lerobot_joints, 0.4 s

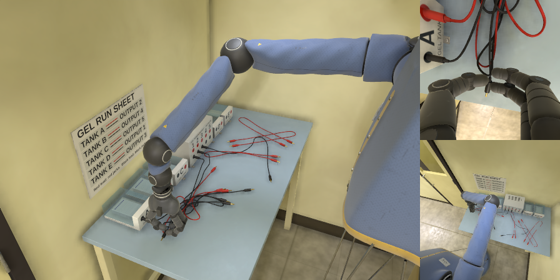R joints 87 -2 -118 79 -62 1 -23, 725 188 45, 0 0 -100, -96 -28 0, 4, tips 0 -14 158, 15 12 161, -15 11 160. Torso joints 904. Base. Camera 136 843 1016, 43 -71 -55, -86 -51 -2
{"j1.pos": 86.6, "j2.pos": -2.4, "j3.pos": -118.4, "j4.pos": 79.5, "j5.pos": -61.6, "j6.pos": 1.2, "j7.pos": -22.9, "grip.pos": 2, "thumb_x.pos": 0.0, "thumb_y.pos": -14.3, "thumb_z.pos": 158.3, "index_x.pos": 15.2, "index_y.pos": 12.1, "index_z.pos": 160.9, "middle_x.pos": -15.2, "middle_y.pos": 11.3, "middle_z.pos": 159.7, "t1.pos": 903.9, "forward.pos": 0.0, "left.pos": 0.0, "turn_left.pos": 0.0}

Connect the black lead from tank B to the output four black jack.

{"j1.pos": 86.0, "j2.pos": 3.1, "j3.pos": -112.7, "j4.pos": 83.3, "j5.pos": -67.1, "j6.pos": -1.5, "j7.pos": 5.3, "grip.pos": 0, "thumb_x.pos": 0.0, "thumb_y.pos": -9.5, "thumb_z.pos": 155.6, "index_x.pos": 15.2, "index_y.pos": 6.8, "index_z.pos": 158.1, "middle_x.pos": -15.2, "middle_y.pos": 7.2, "middle_z.pos": 157.7, "t1.pos": 903.7, "forward.pos": 0.0, "left.pos": 0.0, "turn_left.pos": 0.0}
